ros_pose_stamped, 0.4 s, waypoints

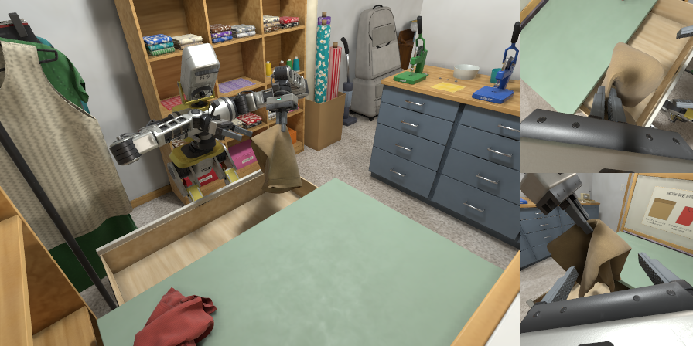R 412 -6 1019, 83 51 -23, 56 -75 36, 110. L 494 110 1035, 44 -44 -78, -87 -42 -26, 8. Base. Camera 1253 -518 1523, -68 46 -57, 60 80 -7
right_pose: {position: {x: 0.4115, y: -0.0056, z: 1.0192}, orientation: {x: -0.701, y: -0.351, z: -0.618, w: 0.056}}
right_gripper: {position: 0.1097}
left_pose: {position: {x: 0.4935, y: 0.1097, z: 1.0349}, orientation: {x: 0.777, y: -0.536, z: 0.325, w: 0.057}}
left_gripper: {position: 0.0075}
base: {forward: 0.0000, left: 0.0000, turn_left: 0.000}

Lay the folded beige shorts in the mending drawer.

right_pose: {position: {x: 0.4690, y: 0.0272, z: 0.9971}, orientation: {x: -0.701, y: -0.351, z: -0.618, w: 0.056}}
left_pose: {position: {x: 0.4933, y: 0.1098, z: 1.0357}, orientation: {x: 0.777, y: -0.535, z: 0.327, w: 0.058}}
left_gripper: {position: 0.0047}
